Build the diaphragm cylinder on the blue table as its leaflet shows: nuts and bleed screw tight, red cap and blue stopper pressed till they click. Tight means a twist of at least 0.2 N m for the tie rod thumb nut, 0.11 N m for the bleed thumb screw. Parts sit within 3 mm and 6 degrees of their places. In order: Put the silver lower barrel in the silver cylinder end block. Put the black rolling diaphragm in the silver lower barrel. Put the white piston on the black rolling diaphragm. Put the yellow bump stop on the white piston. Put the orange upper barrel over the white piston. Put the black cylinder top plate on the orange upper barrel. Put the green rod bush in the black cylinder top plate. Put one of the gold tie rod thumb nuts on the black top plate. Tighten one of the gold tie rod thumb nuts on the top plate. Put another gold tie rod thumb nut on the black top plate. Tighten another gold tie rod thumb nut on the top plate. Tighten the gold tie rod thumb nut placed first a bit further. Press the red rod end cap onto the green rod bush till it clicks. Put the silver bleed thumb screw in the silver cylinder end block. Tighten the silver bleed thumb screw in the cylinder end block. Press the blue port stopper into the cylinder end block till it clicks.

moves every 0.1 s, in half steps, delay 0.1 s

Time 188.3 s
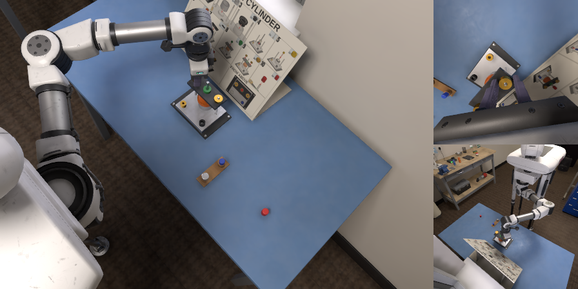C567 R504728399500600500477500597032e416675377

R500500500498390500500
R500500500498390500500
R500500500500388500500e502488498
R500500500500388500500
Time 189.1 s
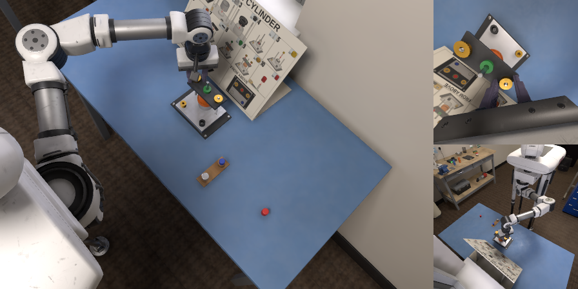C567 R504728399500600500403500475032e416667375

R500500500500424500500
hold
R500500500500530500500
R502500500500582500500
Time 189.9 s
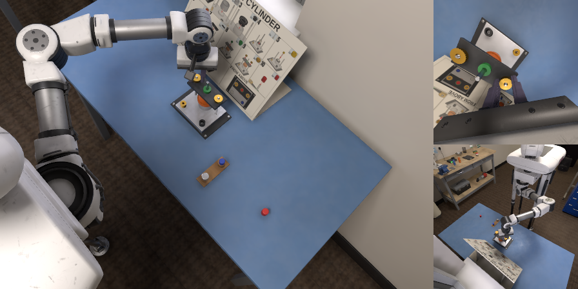C567 R503728399500600500400500509024e416668375

R500498500500614500500
R500498500500614500500
R500498500500614500500
R500498500502614500500
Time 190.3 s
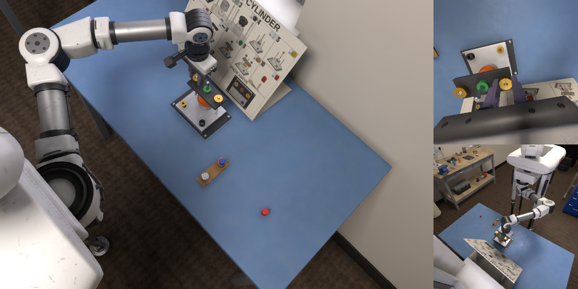C567 R504728399500600500438500578024e416672376

R500498500502614500500
R500498500502616500500e500524504
R500498500500616500500
R500498500500618500500
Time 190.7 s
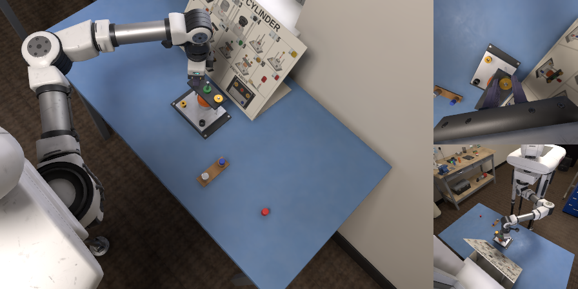C567 R504728399500600500513500599024e415676377

R500498502502618500500
R500500502502616500500
R500500502502616502500
R500500500502616502500
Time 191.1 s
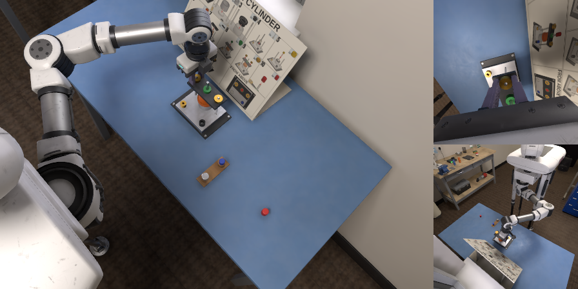C567 R504728399500600500581500558025e416679378

R500500500502610500500
R500500500500598500500
R500500500500562500500
hold
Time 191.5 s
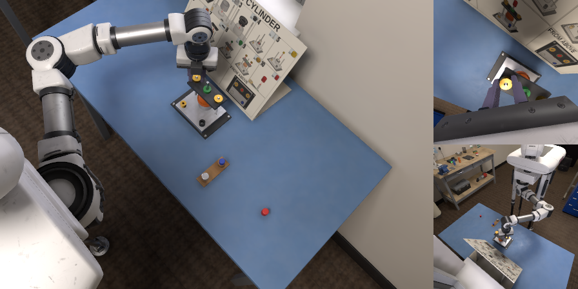C567 R504728399500600500600500491025e416681378

R500500500500508500500
hold
hold
R500500500500502500510
R500500500500502500508
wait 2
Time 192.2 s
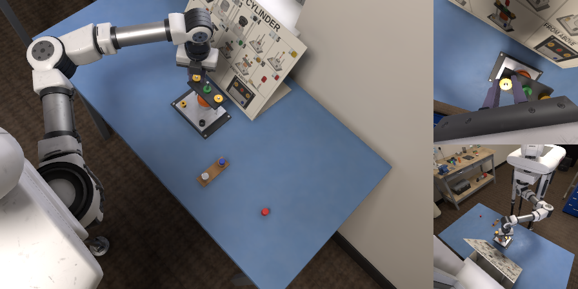C567 R504728399500600500599500486024e416681378

hold
hold
hold
hold
R500478498
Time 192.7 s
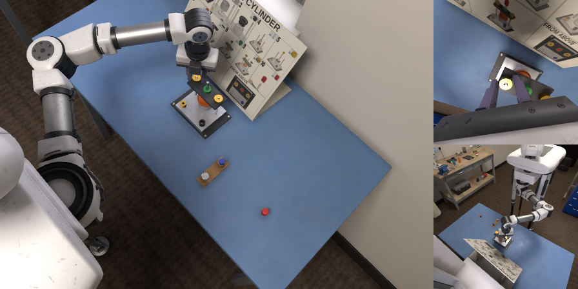C567 R504728399500600500599500485032e416681378

R500454498500496500500
R506432492500474500500e506448494
R514430484500448500500e512426490
R521450477500426500500e516434490
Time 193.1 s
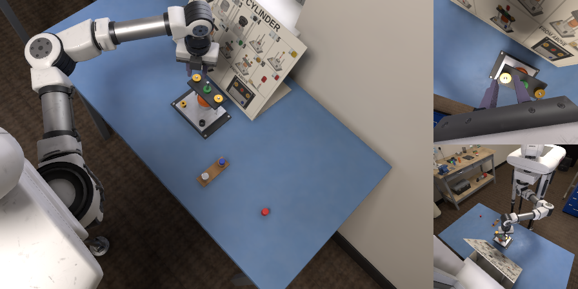C567 R504720398500600500600500492032e417676377

R525480473500412500500
R525496471498406500500
R527498471498406498500
R525496471500406498500
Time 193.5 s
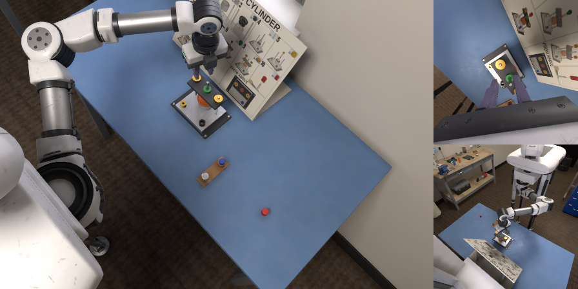C567 R509714393500600500587500549032e420665376

R525498471500406500503
R525498473498404500500
R525498473498404498500
R525498473500404500500e520498504
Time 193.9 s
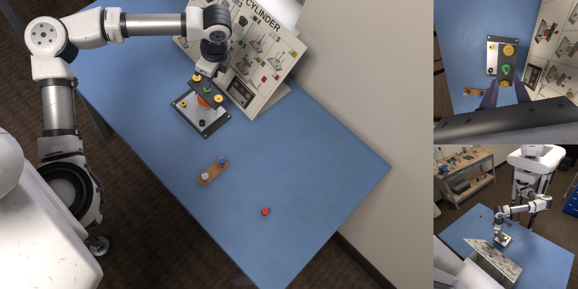C567 R514713387500600500538500593032e424660375

R525506471500408500500e522506505
R521540477498424500500
R514572484500446500500
R508576492500470498500
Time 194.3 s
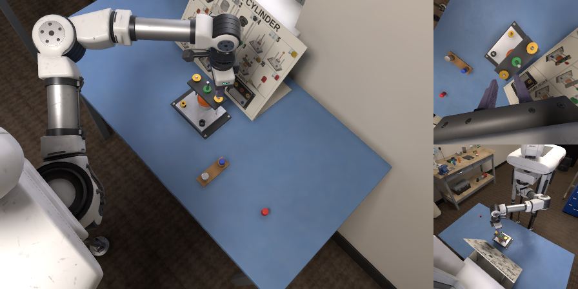C567 R519716382500600500476500597035e429659375

R504558498500490498465
R500532500
hold
R500500500500500500500
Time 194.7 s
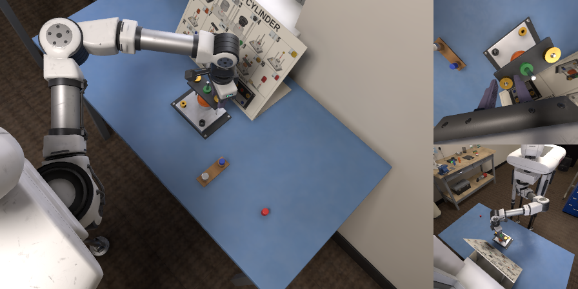C567 R520728381500600500463500593035e429664377

hold
hold
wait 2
R500498498500542500500
R500498498500586500500
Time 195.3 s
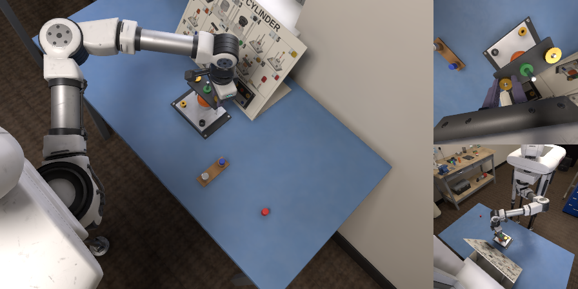C567 R520728381500600500463500593024e429664377

R500498498500608500500
R500498498502610500500
R500498498502612500500
R500498498500612500500
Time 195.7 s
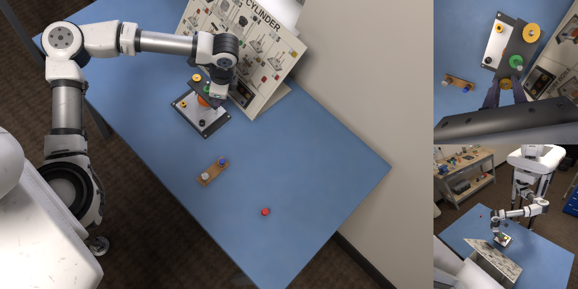C567 R520728381500600500527500596025e429668378

R500498498500610502500
R500498498500612500500
R500498498502612500500
R500498498502612500500
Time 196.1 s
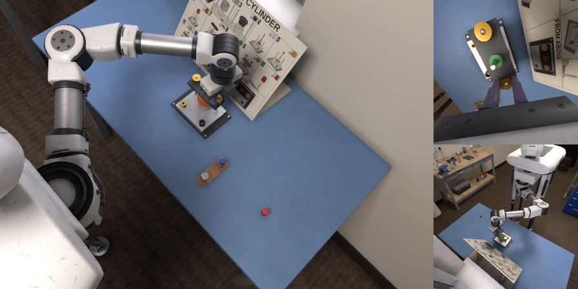C567 R520728381500600500586500551025e429672379

R498498500502608502500
R498500500500596502500
R500500500500562500500
R500500500500526500500
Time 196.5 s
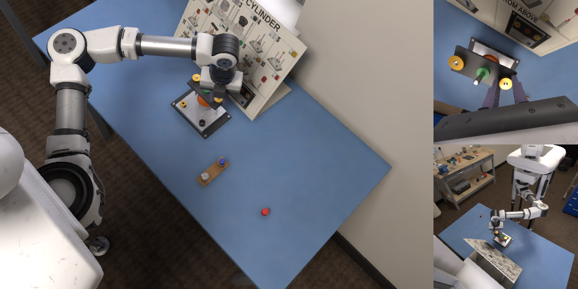C567 R520728381500600500598500479025e429676380

hold
hold
R498500500500530500500
R498500500500554500500
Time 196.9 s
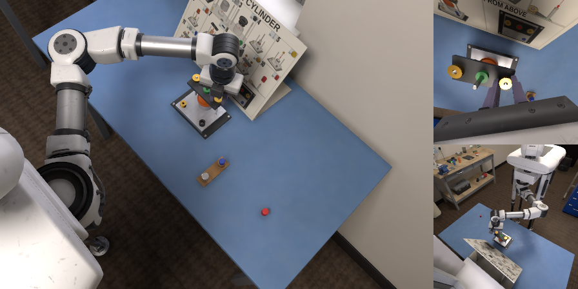C567 R520728381500600500595500468024e429676380

R500500500500544500500
R500500500500520500500
hold
hold
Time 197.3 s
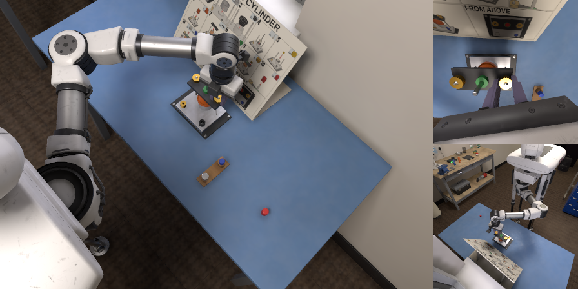C567 R520728381500600500584500446024e430677380

R500500500500502500510
R500500500500502500508
hold
hold
hold
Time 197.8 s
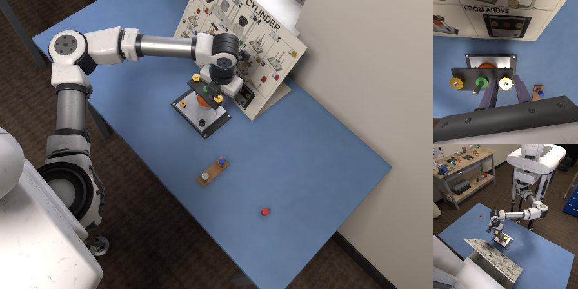C567 R520728381500600500584500445032e430677380

hold
R500478500
R502456496500498500500
R511442472500486500500
R525450443500474500503
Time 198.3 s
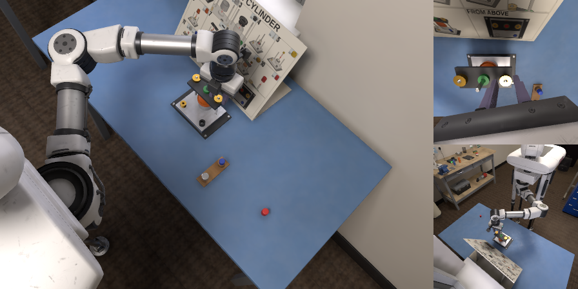C567 R520724381500600500584500445032e430675380

R536480419500462500500
R542514407500454500500
R544532403500452500500
R546534403498452500500
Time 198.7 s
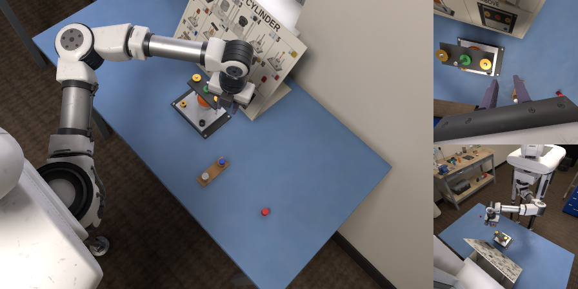C567 R527719366500600500595500468036e437670379

R546534401498452500500
R546534401498450500503
R544534401500450500500
R544532401500450498500
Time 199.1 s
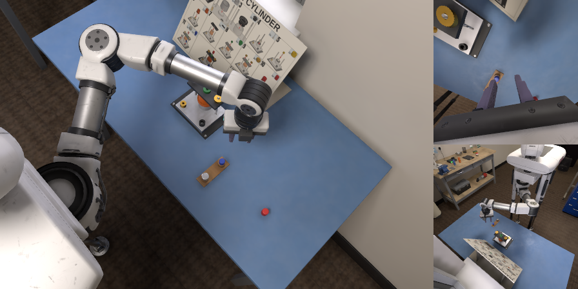C567 R536726346499600500600501502038e451668378

R546532401498452498500
R546534401498452500500
R546534401498452500500
R544534401498452500504
